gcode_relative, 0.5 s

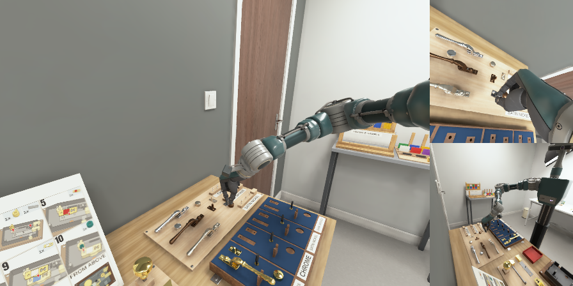R 540 -245 80, -4 -1 -100, 92 -40 -4, 0, tips 15 40 124, 16 55 126, 6 44 65, -10 42 57, -22 42 52. Base. Camera 302 313 484, 45 -84 -30, -88 -48 1

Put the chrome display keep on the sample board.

G91 G1 X-23.9 Y11.3 Z2.4 A-0.6 B4.4 C-20.1 S0.1
